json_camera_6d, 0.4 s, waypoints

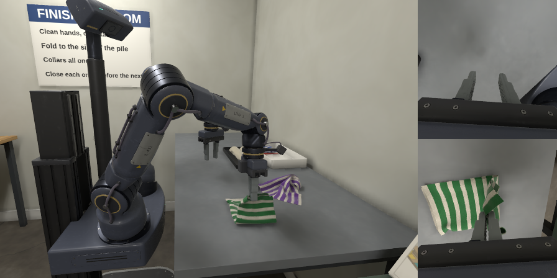R 137 177 690, 1 100 7, 14 6 -99, 4. L 10 78 1001, -1 98 22, -78 13 -61, 40. Base. Camera 401, 1 -97 -22
{"right": {"position": [0.137, 0.177, 0.690], "rotation": [0.990, -0.018, 0.143, 0.143, 0.064, -0.988], "gripper": 0.004}, "left": {"position": [0.010, 0.078, 1.001], "rotation": [0.623, 0.177, -0.762, -0.782, 0.127, -0.610], "gripper": 0.040}, "base": [0.000, 0.000, 0.000]}

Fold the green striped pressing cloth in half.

{"right": {"position": [0.133, 0.177, 0.718], "rotation": [0.990, -0.016, 0.143, 0.143, 0.013, -0.990], "gripper": 0.005}, "left": {"position": [0.010, 0.078, 1.001], "rotation": [0.623, 0.178, -0.762, -0.782, 0.127, -0.610], "gripper": 0.040}, "base": [0.000, 0.000, 0.000]}
